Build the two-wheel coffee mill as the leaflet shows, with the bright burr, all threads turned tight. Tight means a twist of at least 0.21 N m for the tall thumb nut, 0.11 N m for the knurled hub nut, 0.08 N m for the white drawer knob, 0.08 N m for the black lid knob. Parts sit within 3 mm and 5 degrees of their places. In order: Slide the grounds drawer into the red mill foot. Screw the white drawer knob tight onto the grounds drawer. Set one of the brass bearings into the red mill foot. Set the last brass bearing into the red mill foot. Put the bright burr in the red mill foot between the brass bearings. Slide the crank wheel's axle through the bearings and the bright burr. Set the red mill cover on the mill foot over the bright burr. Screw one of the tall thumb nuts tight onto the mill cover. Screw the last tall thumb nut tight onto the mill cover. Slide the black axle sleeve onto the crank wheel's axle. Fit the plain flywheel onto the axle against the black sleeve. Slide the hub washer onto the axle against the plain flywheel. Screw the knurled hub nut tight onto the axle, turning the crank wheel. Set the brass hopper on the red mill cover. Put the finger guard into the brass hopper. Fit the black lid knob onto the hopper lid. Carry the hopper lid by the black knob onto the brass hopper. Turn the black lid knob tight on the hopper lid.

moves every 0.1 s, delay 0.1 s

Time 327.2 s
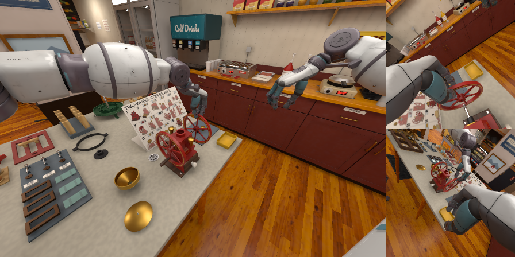C538 R600567378500600500401500516029t521533654i534583655m509582654e664539277 L508587390499600500435499424006t521459653i534432655m508433654e402518298 E478537

L498498496
hold
hold
hold
hold
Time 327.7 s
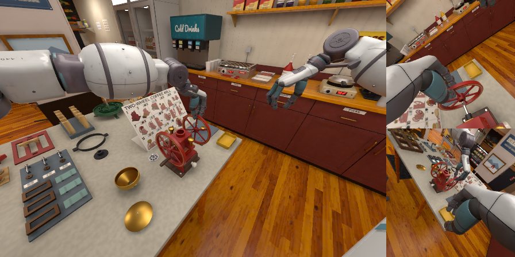C538 R600567378500600500401500516029t521533654i534583655m509582654e664539277 L507587388499600500434499424006t521459653i534432654m507433654e401518297 E478537

hold
hold
R499499499 L499497499
L499496498
R499499499
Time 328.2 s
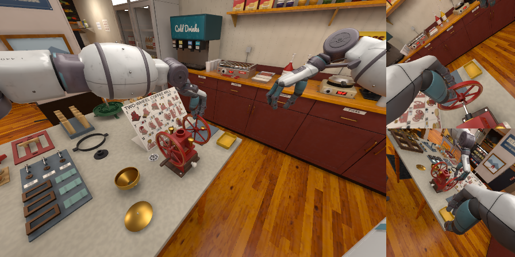C538 R600567378500600500401500516029t521533654i534583655m509582654e664539277 L507587388499600500434499424006t521459653i534432654m507433654e401518297 E478537

R499499499
hold
R500499499
hold
L499497499501501500500
L498496498501502499500
